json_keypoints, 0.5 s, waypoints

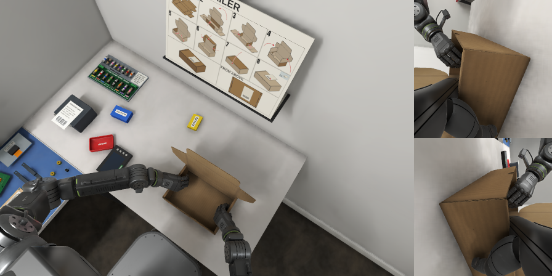R 465 -109 30, 61 1 -79, -4 100 -2, 8, tips 13 30 104, 18 50 105, 3 50 105, -11 51 102, -23 52 91. L 457 118 32, 61 3 -79, -5 100 0, 22, tips 13 -22 105, 18 -56 106, 3 -57 106, -10 -57 102, -23 -59 92. Base. Camera 325 -120 1112, 29 23 -93, 61 -79 0
{"right": {"points": [391.1, -110.4, 124.7, 465.4, -122.9, 30.3, 464.3, -95.4, 29.8], "thumb": [12.5, 29.7, 104.1], "index": [17.8, 49.6, 105.3], "middle": [3.2, 49.9, 105.2], "ring": [-10.6, 50.6, 102.3], "little": [-22.7, 52.2, 91.3]}, "left": {"points": [383.9, 114.1, 127.2, 455.9, 139.3, 32.2, 458.1, 97.2, 32.0], "thumb": [12.6, -21.7, 104.7], "index": [17.6, -56.2, 105.5], "middle": [3.0, -56.7, 105.5], "ring": [-10.4, -57.5, 102.5], "little": [-23.2, -59.4, 92.1]}, "base": [0.0, 0.0, 0.000]}

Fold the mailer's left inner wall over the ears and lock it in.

{"right": {"points": [392.7, -109.3, 125.0, 467.5, -124.9, 30.8, 465.5, -89.4, 30.1], "thumb": [13.5, 24.4, 104.4], "index": [17.6, 55.1, 105.0], "middle": [4.1, 54.3, 104.9], "ring": [-10.6, 54.6, 102.3], "little": [-22.7, 57.2, 91.3]}, "left": {"points": [380.9, 114.8, 125.6, 453.5, 138.4, 31.2, 455.8, 102.3, 30.9], "thumb": [13.1, -27.7, 103.2], "index": [17.6, -52.7, 104.5], "middle": [3.0, -54.7, 104.5], "ring": [-10.4, -55.5, 102.5], "little": [-23.2, -56.4, 92.1]}}
